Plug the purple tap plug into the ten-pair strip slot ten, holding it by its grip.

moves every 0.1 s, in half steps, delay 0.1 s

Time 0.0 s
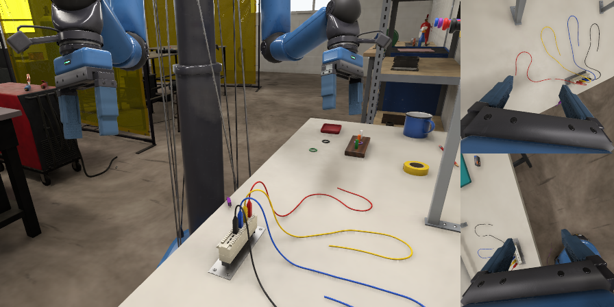C523 R438551379505595469419522554094e432524472 L560557430495591459422471445094e535528525

hold
R511504507500500504500 L500498500
R527514514497500510500 L500496500
R544520522495498516500 L500492498498500500500
R560524531492496521500 L502488498496500500500
R567524542488494525500 L502484498496500498500
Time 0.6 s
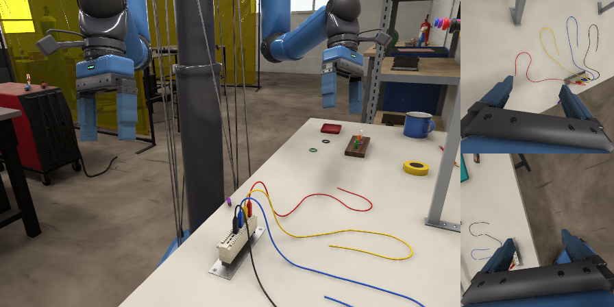C523 R447555384495594465416514552094e435526479 L560555430496591458422471445094e536528525

R568520548484492527460 L502480496494500498500
R566512548480490526460 L502476494492500497500
R560506545478488524460 L502474496492500497500
R554500545476486522500 L500472496492500497500
R550494544474484520500 L501470494492500497500
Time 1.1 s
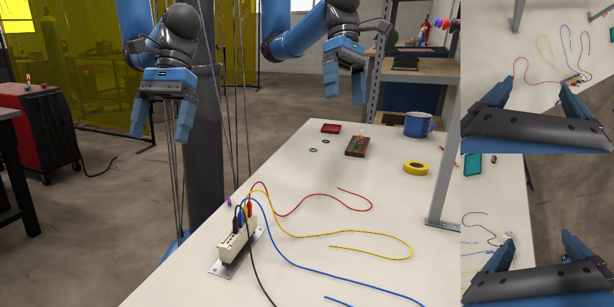C523 R465558397477581446409502542094e434528493 L561549429498588452421469447094e535528526

R549488542473482516500 L502468494492500497500
R547484540473482512463 L502466494492500497500
R545480540473482510500 L501466494490500495500
R545476540471480510500 L500466496490500495500
R543474542471478508500 L500468498492500497500
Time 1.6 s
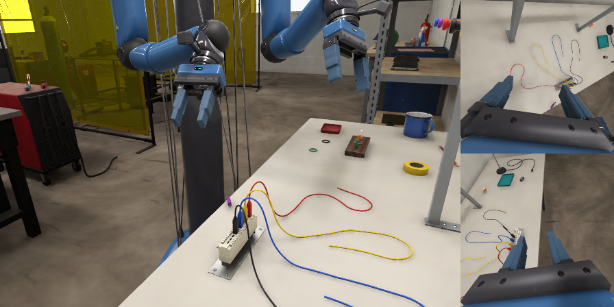C523 R476553407479563425404500527044e428528500 L561541427501584446420468449094e536528525

R543474542473476506500 L502472498492500497500
R543472542474476504500 L502474496492500497500
R541470542474476502500 L500476498494500498500
R537470541476476500500 L500478498494500498500
R533472539480478500500 L500484498
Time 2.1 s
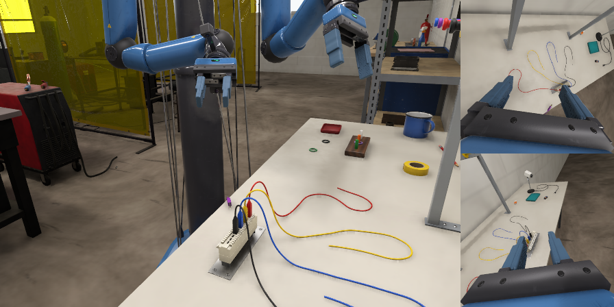C523 R489545420497539408400500503044e416526504 L562533427503580440419467452094e536528525

R527478532484482501500 L500488500496500500500
R520484524488486499500 L500492500
R513490513492492499500 L500496500
hold
R500500500
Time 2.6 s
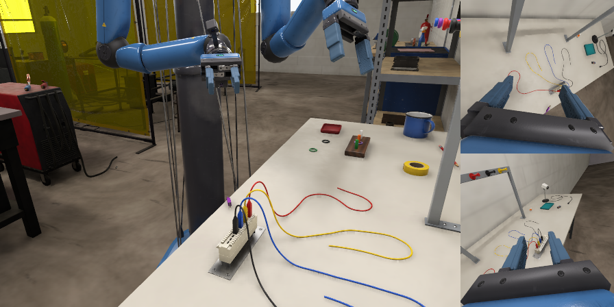C523 R494541426507529405400500492044e412526503 L562531426503579438419466452094e536528525

hold
hold
R500502500 L500502500
R500510502e498510500 L500510500e500510500
R500522500e498522500 L500522502e500524500
R500532500e498534502 L500532502e500534500
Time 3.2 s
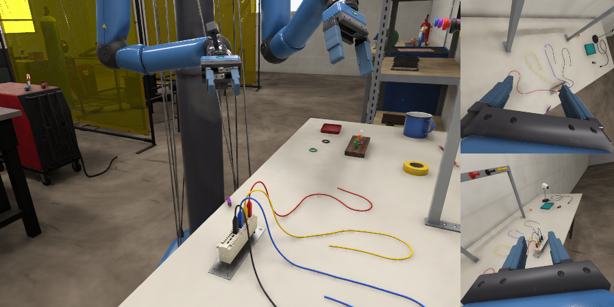C523 R494543426507529405400500492044e412526503 L562533426503579439419466452094e536528525

R500538500e498538500 L500538500e500538500
R500548500e498540500 L500548498e498540504
R500548500e498540500 L500548500e498540504
R500544500e498540500 L500544500e498540504
R500540500e498540500 L500540500e500540502
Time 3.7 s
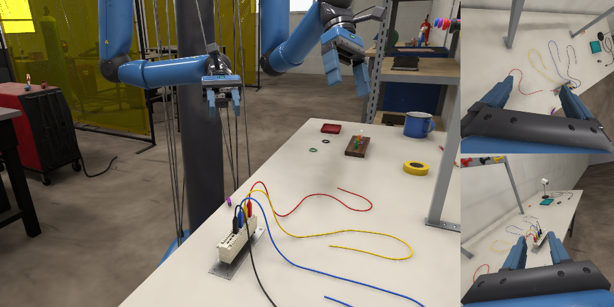C523 R494556426507529405400500492044e412539503 L562546426503579439419466452094e535541526

R500536500e498540500 L500536500e500540498
R500538500e498540500 L500536500e500540500
R500538500e498538500 L500536500e500540500
R500540500e498540500 L500540500e500540502
R500538500e498540500 L500538500e500540500
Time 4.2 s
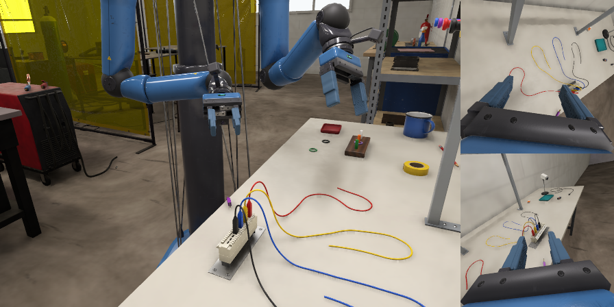C523 R494566426507529405400500492044e412548503 L562556426503579438419466452094e535550526

R500538500e498540500 L500538502e500540500
R500540500e498540500 L500540500e500540500
R500538500e498540500 L500538500e500540500
R500536500e498540500 L500536500e500540500
R500540500e498540500 L500540500e500540500
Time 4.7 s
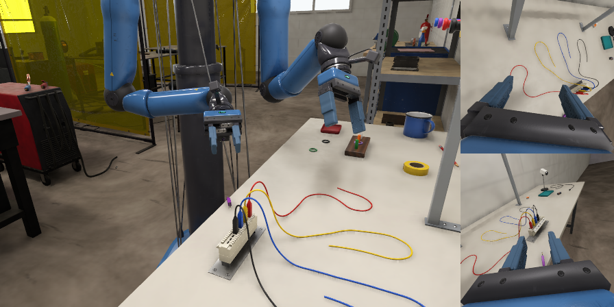C523 R494577426507529405400500492044e412559503 L562567426503579438419466452094e535561526

R500542502e498540500 L500542500e500540502
R500540502e498540500 L500540500e500540500
R500538500e498540500 L500538500e500540500
R500538500e498540502 L500538500e500540500
R500534500e498540500 L500534500e500540498
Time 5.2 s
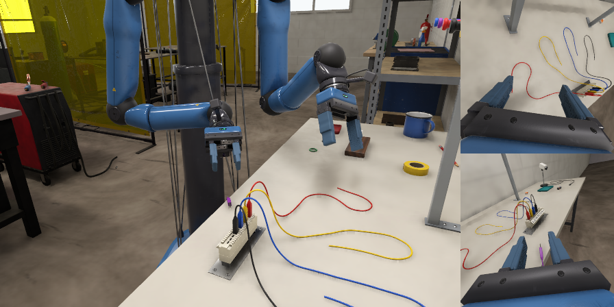C523 R494588426507529405400500492044e412570503 L562578426503579438419466452094e535572526

R500526500e498540500 L500524500e503540492
R500514500e498526500 L500514500e502526494
hold
hold
R500502500
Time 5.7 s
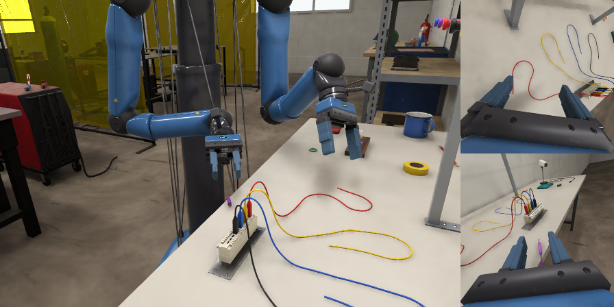C523 R494593426507529405400500492044e412578503 L562582426503579438419466452094e536580525

hold
hold
R501512492498500500482
R504526482496500500500
R504536478496500500500
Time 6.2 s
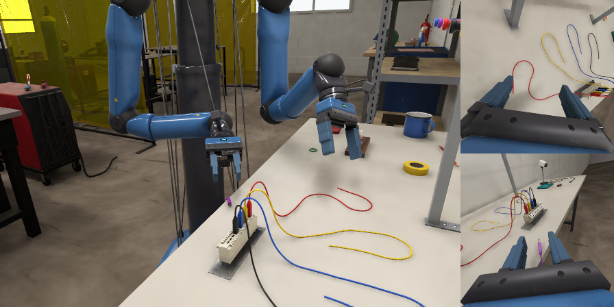C523 R494595425507528404400500492044e412578503 L562583426503579439419466452094e536580525

R502540478496498500500
R502536482
R501530486
R501520492
R500510498
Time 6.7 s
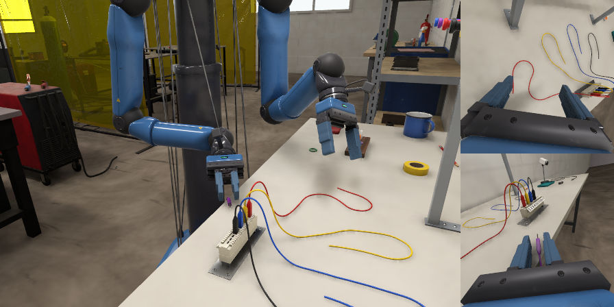C523 R494604420508526404400500492026e415578504 L562583426503579439419466452094e536580525

R500504500
hold
R500500500500500500474
hold
hold
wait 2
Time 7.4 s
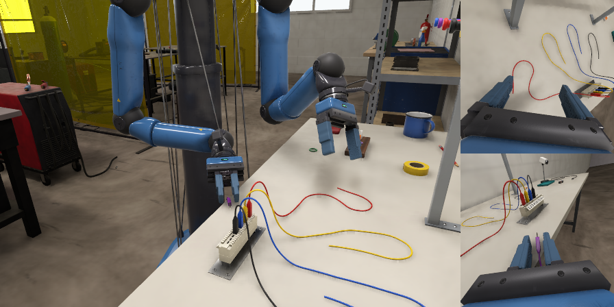C523 R494605420508526404400500492012e415578504 L562583426503579439419466452094e536580525

hold
hold
hold
hold
hold
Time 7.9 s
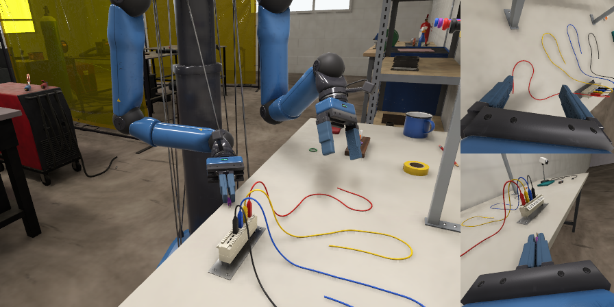C523 R494605420508526404400500492007e415578504 L562583426503579439419466452094e536580525

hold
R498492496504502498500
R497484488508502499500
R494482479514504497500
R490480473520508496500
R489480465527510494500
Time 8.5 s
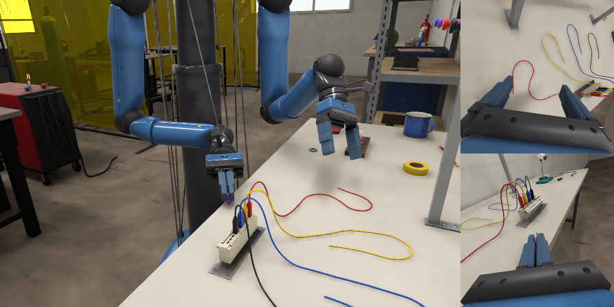C523 R494602417507532406400502493007e416578504 L562583426503579439419466452094e536580525

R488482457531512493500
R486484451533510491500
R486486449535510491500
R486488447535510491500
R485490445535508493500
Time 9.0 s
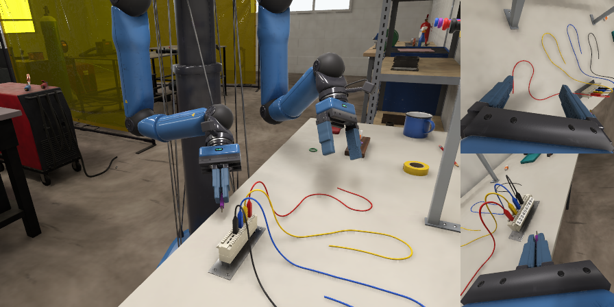C523 R490598405502558419401509505007e427580501 L562583426503579438419466452094e536580525

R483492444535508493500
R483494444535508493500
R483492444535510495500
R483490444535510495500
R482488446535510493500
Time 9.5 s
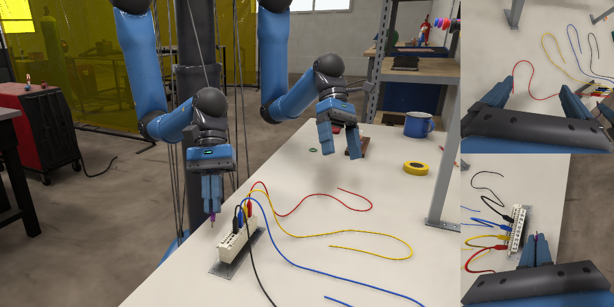C523 R486596389501581442402513517007e442578483 L562583426503579438419466452094e536580525

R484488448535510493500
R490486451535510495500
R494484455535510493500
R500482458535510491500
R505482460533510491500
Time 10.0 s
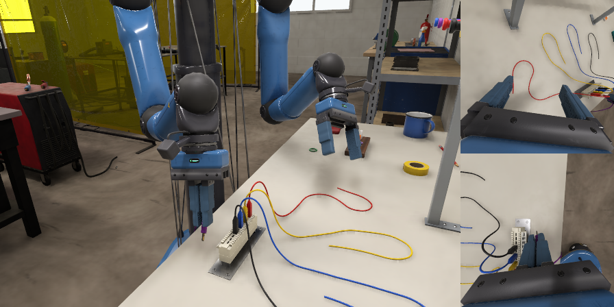C523 R482592375502596472405511530007e450568458 L562583426503579439419466452094e536580525

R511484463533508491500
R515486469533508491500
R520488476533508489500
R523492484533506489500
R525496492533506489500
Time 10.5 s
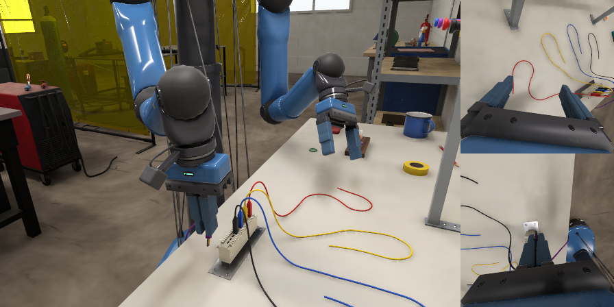C523 R486589366510599504409508541007e453551436 L562583426503579439419466452094e536580525

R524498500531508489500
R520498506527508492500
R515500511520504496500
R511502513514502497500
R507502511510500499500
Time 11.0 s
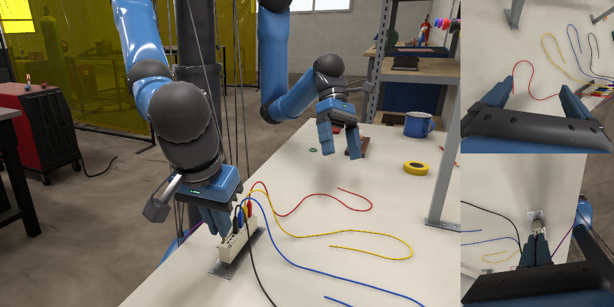C523 R492588366519593530412503547007e455536424 L562583426503579439419466452094e536580525

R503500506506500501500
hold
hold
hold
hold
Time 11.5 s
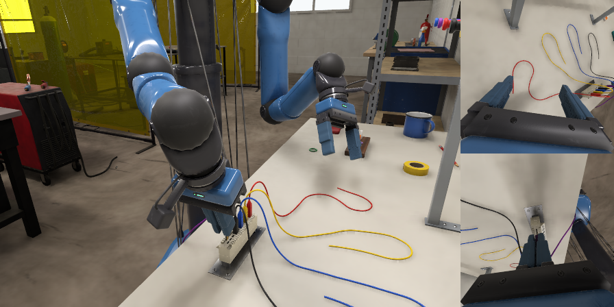C523 R493589367519592535412500548007e456533423 L562583426503579439419466452094e536580525

hold
hold
hold
hold
hold
